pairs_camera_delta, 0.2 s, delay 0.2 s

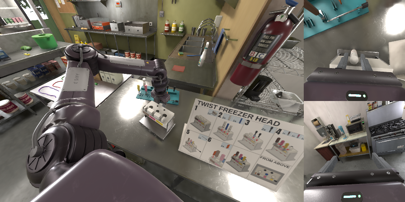R 537 436 -222, 95 30 6, -23 83 -52, 110. L 62 28 682, 12 61 79, 77 44 -46, 38. Base. Head 40 44. Camera 612, 0 -72 -69

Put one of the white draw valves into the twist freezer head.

R: position x=+0 y=+0 z=+0 rotation rx=+0.0 ry=+0.0 rz=+0.0 | L: position x=-1 y=+1 z=+0 rotation rx=+0.0 ry=+0.1 rz=+0.1 grip=-38 | base forward=+0 left=+0 turn_left=+0.0 | head pan=-0.1 tilt=+0.0
